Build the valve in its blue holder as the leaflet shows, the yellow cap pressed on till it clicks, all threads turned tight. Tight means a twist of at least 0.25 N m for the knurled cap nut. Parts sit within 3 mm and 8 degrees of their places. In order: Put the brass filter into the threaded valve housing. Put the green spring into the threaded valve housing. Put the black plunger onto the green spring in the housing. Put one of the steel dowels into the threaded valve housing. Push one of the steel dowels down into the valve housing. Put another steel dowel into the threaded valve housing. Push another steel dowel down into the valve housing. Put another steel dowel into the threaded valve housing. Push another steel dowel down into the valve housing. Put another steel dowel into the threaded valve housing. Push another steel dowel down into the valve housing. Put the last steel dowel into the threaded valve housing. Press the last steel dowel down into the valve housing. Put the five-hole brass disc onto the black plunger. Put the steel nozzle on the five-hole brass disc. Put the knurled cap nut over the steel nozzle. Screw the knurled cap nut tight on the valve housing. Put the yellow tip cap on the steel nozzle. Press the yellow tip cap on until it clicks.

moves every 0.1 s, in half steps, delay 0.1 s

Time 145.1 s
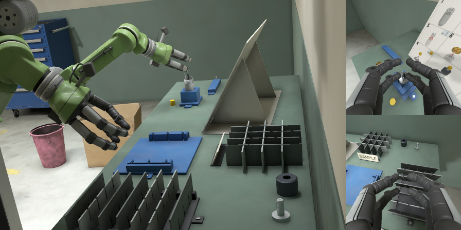C519 R464574453571571499498500400017t518484646i518517646m482517646r482483646e366568494 L501579626571553547555501417008t518513647i518488646m482487647r482512646e387576604

L509506484518514513500
L506508487512512510500
L502504495507506506500
hold
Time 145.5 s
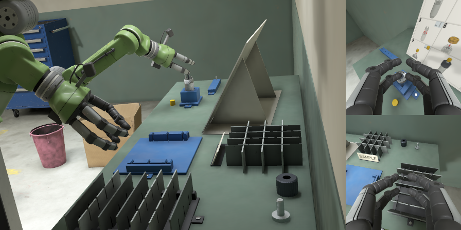C519 R464574453571571499498500400017t518484646i518517646m482517646r482483646e366568494 L503580623570553547547515413008t518513647i518488646m482487647r482512646e388576603

hold
L498502501
L498504501
hold
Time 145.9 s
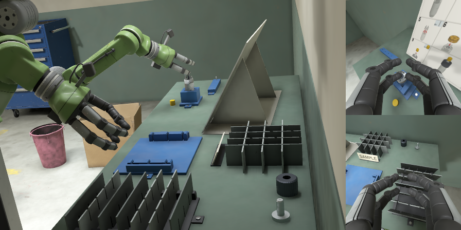C519 R464574453571571499498500400017t518484646i518517646m482517646r482483646e366568494 L503581623570553547547516413008t518513647i518488646m482487647r482512646e389576603

L496502501
L496504500
L496506500
L498510501
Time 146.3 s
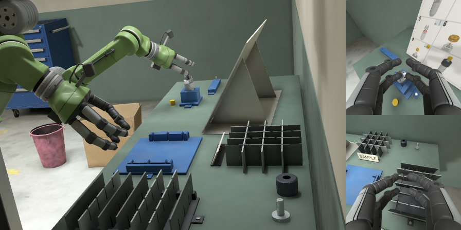C519 R464574453571571499498500400017t518484646i518517646m482517646r482483646e366568494 L503581623570553547547516413008t518513647i518488646m482487647r482512646e388576603

L498512501
hold
hold
L501514502
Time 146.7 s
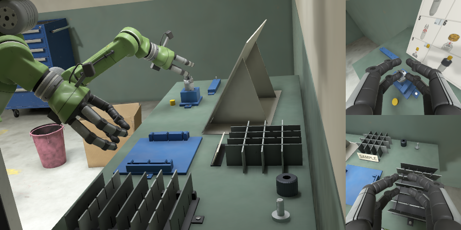C519 R464574453571571499498500400017t518484646i518517646m482517646r482483646e366568494 L503582623570553547547516413008t518513647i518488646m482487646r482512646e388576603

L501516502500500500500
L499520503
L499524503
L501526504
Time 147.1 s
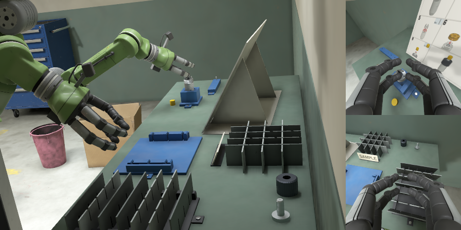C519 R464574452571571499498500400017t518484646i518517646m482517646r482483646e366568494 L503582622571552548547516413008t518513647i518488646m482489645r482512646e388577603

L501528504
L501532504
L502536506m500497503
L502540506m500496503
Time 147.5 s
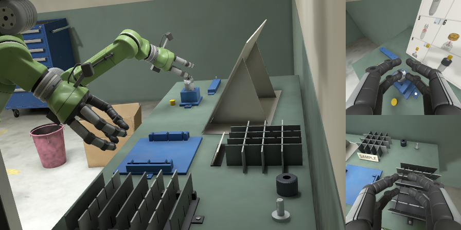C519 R463573452571571499498500400017t518484646i518517646m482517646r482483646e366567494 L503582622571552548547516413008t518513647i518488646m482489645r482512646e387577603

L502544506m500496504
Lm500495504
hold
Lm500495505
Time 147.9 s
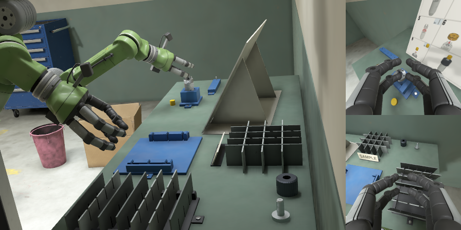C519 R463573452571570499498500400017t518484646i518517646m482517646r482483646e366568494 L502582622571551548547516413009t518513647i518488646m482489645r482512646e387577603

Lm500494505
Lm500494505
hold
Lm500493505
L504532509496500501500
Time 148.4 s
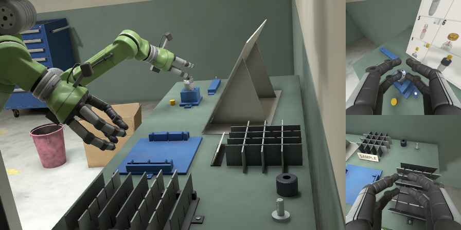C519 R463573452571570499498500400017t518484646i518517646m482517646r482483646e366568494 L502582622571551548547516413009t518513647i518488646m482489646r482512646e387577603

L504518509492496501500
L502496510485492495500
L499480513483488489500m500494503
L492474518485488489500
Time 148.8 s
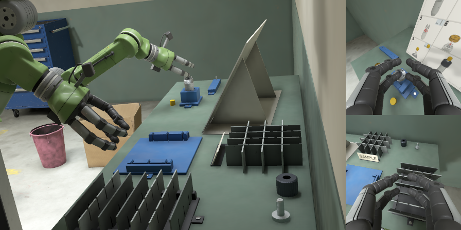C519 R464574453571571499498500400017t518484646i518517646m482517646r482483646e366568494 L503582623570553547550511414009t518513647i518488646m482485649r482512646e388577603

L486478518488492490500m500503498
L486490514493496494500m500505496
hold
hold
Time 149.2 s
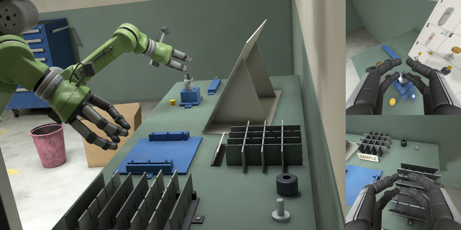C519 R464573453571571499498500400017t518484646i518517646m482517646r482483646e366567494 L501579626571553547555500417009t518513647i518488646m482485648r482512646e387576604

hold
hold
hold
hold
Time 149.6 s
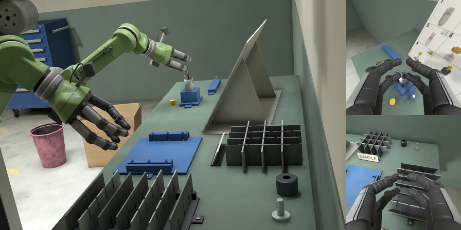C519 R464574453571571499498500400017t518484646i518517646m482517646r482483646e366567494 L501579626571553547555500417009t518513647i518488646m482487646r482512646e387576604

hold
hold
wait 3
L498500501
hold
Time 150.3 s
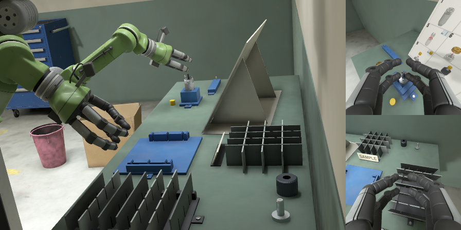C519 R464574453571571499498500400017t518484646i518517646m482517646r482483646e366567494 L501579626571553547555500417009t518513647i518488646m482487646r482512646e387576604

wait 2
L504504488509506507500
L510508475518514513500
L507512478518514513500
L503514490512510508500
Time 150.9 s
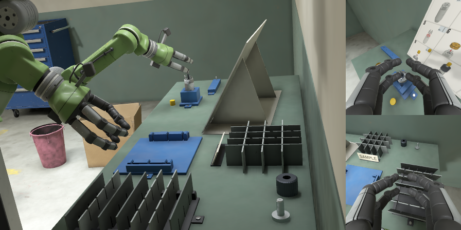C519 R464573453571571499498500400017t518484646i518517646m482517646r482483646e366567494 L502580624570553547551508414009t518513647i518488646m482487646r482512646e388576604

L499508498506506504500
L498502501503502501500
hold
hold
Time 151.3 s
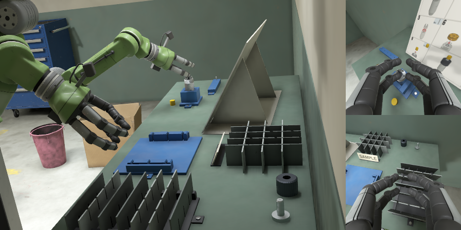C519 R464574453571571499498500400017t518484646i518517646m482517646r482483646e366567494 L503582622570553547546516413009t518513647i518488646m482487646r482512646e388577603

L498502501
hold
L496502501
L496502501
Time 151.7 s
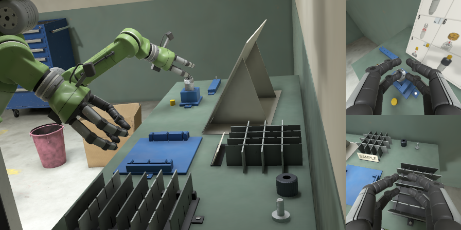C519 R464574453571571499498500400017t518484646i518517646m482517646r482483646e366568494 L503582622570553547546516413009t518513647i518488646m482487646r482512646e388577603

L498504501
L499504503
L500504504
L500506504
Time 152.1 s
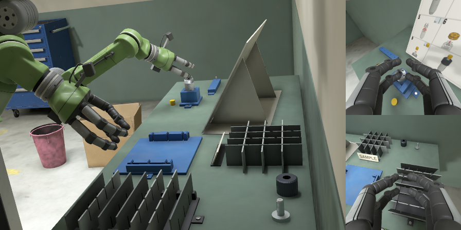C519 R464574453571571499498500400017t518484646i518517646m482517646r482483646e366567494 L503583622571553547546516413009t518513647i518488646m482488646r482512646e387577603

L499510503
L499514503m500499501
L499518503
L501522502
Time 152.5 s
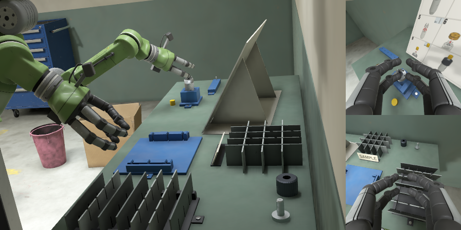C519 R464573453571571499498500400017t518484646i518517646m482517646r482483646e366567494 L503583623571552547547516413009t518513647i518488646m482488646r482512646e387577603

L501528502m500498502
L501532504
L501536504
L502540506m500498503
